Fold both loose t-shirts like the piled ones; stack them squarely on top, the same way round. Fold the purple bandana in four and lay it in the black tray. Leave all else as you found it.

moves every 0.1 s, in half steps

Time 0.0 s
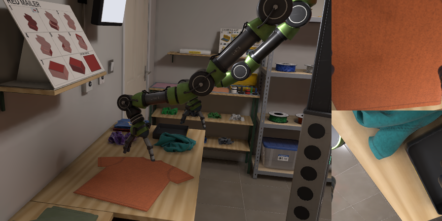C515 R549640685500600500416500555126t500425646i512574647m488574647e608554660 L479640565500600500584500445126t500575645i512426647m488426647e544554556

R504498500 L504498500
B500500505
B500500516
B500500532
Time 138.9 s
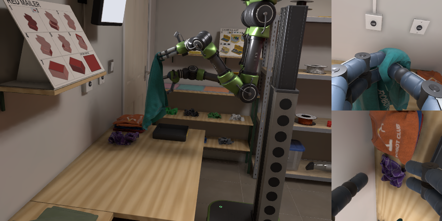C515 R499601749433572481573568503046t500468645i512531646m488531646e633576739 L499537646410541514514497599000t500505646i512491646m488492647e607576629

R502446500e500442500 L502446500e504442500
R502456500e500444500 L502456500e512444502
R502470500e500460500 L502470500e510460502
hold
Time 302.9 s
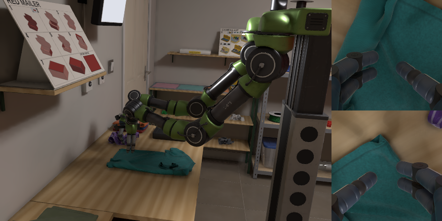C515 R455653638500600499556501583024t500479646i512520647m488520647e549599632 L465649603496600499480500598022t500520645i512481646m488481646e543601539

L566486490
L566488490500498494500
L568492490500498494500
L568494490
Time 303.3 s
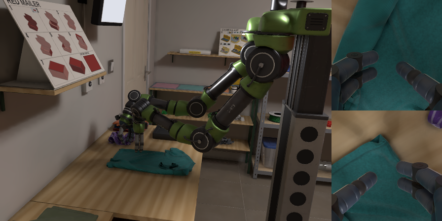C515 R455653638500600499556501583024t500479646i512520647m488520647e549599632 L476648602499600500479500598022t500520645i512481646m488481646e549606537

L568496492
L568498492
L568500492
L568502490
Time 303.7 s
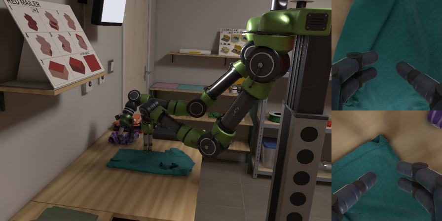C515 R455653638500600499556501583024t500479646i512520647m488520647e549599632 L486648601500600500479500598022t500520645i512481646m488481646e557611534

L568502490500498500500
L568504490
L566506490
L566508492
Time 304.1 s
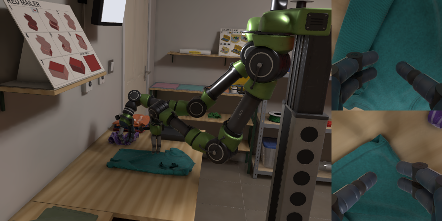C515 R455653638500600499556501583024t500479646i512520647m488520647e549599632 L497649600500600500478500598022t500520645i512481646m488481646e564615530

L566510492
L562510492
L556510492
L544510493500498500500
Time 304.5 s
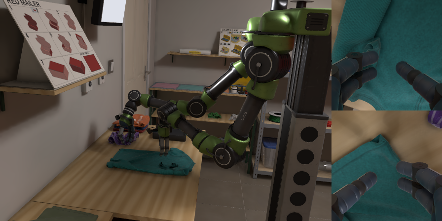C515 R455653638500600499556501583024t500479646i512520647m488520647e549599632 L506650599500600500478500598022t500520645i512481646m488481646e571618526

L534508495
hold
hold
hold
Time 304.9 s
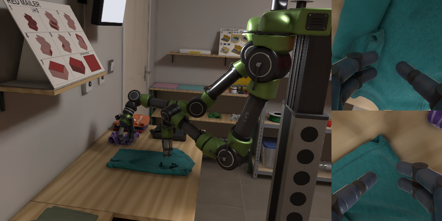C515 R455653638500600499556501583024t500479646i512520647m488520647e549599632 L509651598500600500477500597022t500520645i512481646m488481646e574619524

hold
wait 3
R502498494 B500499500
R500498492 B500497500
R500498488 B500495500
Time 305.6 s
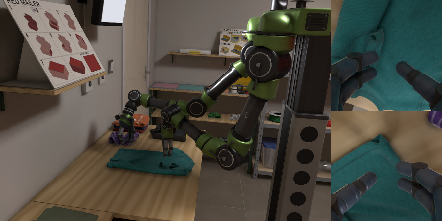C515 R455653638500600500556501583024t500479646i512520647m488520647e549599632 L509651599500600500477500597022t500520645i512481646m488481646e574619525

R498498486 B500494500
R498498482 B500493500
R499498478 B500491500
R499498474 B500490500
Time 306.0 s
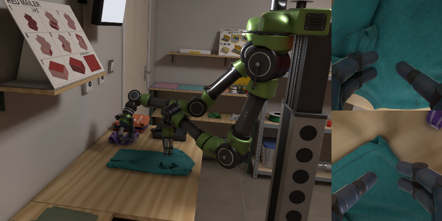C515 R455653639500600500556501583024t500479646i512520647m488520647e549599634 L510651602500600500477500597022t500520645i512481646m488481646e575619528

R499498470 B500489500
R497498468 B500488500
R497498464 B500487500
R495498462 B500486499
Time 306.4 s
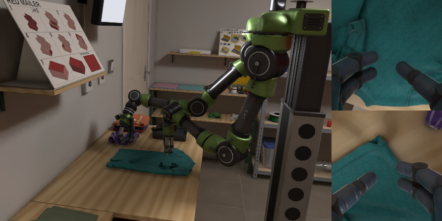C515 R455653639500600500556501583024t500479646i512520647m488520647e550599637 L511651608500600500477500597022t500520645i512481646m488481646e575619533

R495498460 B500485499
R495498458 B500484500
R495498456 B500484500
R495498454 B500483499
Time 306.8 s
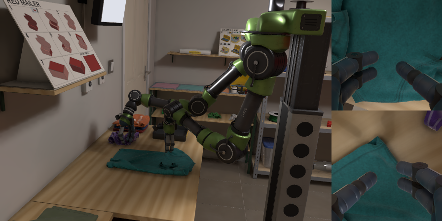C515 R455653640500600500556501583024t500479646i512520647m488520647e551599641 L512651615500600500477500597022t500520645i512481646m488481646e576619539

R495498452 B500483499
R495498454 B499483500
R493498454 B499483500
R495498452 B500483500
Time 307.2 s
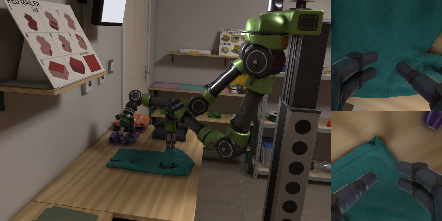C515 R455653640500600500556501583024t500479646i512520647m488520647e552599646 L513651622500600500478500597022t500520645i512481646m488481646e578619547

R495498454 B500484500
R493498454 B500484499
R493498456 B500485499
R495496458 B500485500
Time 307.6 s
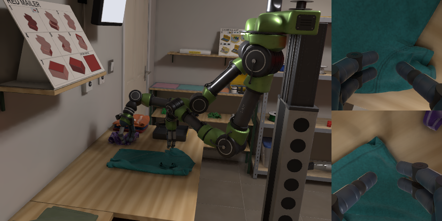C515 R455653640500600500557501583024t500479646i512520647m488520647e552599650 L514651629500600500478500597022t500520645i512481646m488481646e579619554

R497498460 B500486500
R497498462 B500487500
R497498464 B500488500
R497498468 B500489500
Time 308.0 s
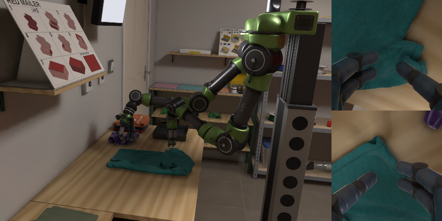C515 R455653640500600500556501583024t500479646i512520647m488520647e552598653 L515651634500600500478500597022t500520645i512481646m488481646e580619559

R497498472 B500490499
R497498474 B500492499
R499498478 B500493500
R498498482 B500494500
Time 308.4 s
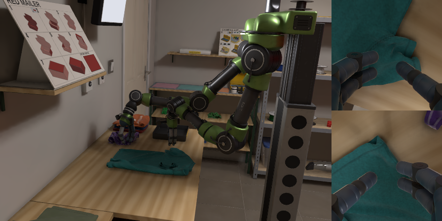C515 R455653639500600499557501582024t500479646i512520647m488520647e552597655 L516651638500600500478500598022t500520645i512481646m488481646e580619563

R500498486 B500496500
R500498490 B500498500
hold
hold
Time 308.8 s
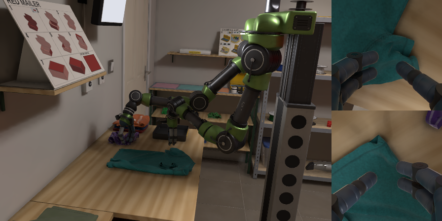C515 R455653639500600499557501582024t500479646i512520647m488520647e552597655 L516651639500600500478500598022t500520645i512481646m488481646e580619564

hold
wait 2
R500500502500496500500t500501500i500499500m500498500
R498504504500492502500
R494510508500484502500i500499500
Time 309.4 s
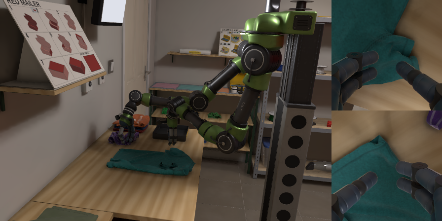C515 R455653639500600500555501583022t500480646i512519647m488519647e551597655 L516651639500600500478500598022t500520645i512481646m488481646e580619564

R492516512498480502500
R490524514498474502500
R490530516498472502500
R490534512500474502500
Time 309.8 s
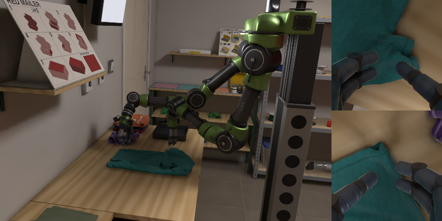C515 R453657641499600499544502590022t500480646i512519647m488518647e548593657 L516651639500600500478500598022t500520645i512481646m488481646e580619564

R492538510500478502500
R494536506500484502500
R496532504500488502500
R500526502500492500500
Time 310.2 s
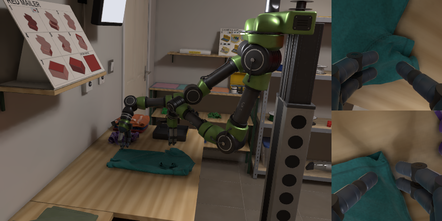C515 R451663642498600498535502594022t500480646i512519647m488518647e543588658 L516651639500600500478500598022t500520645i512481646m488481646e580619564

R500518502
hold
R502504500500498502500
hold
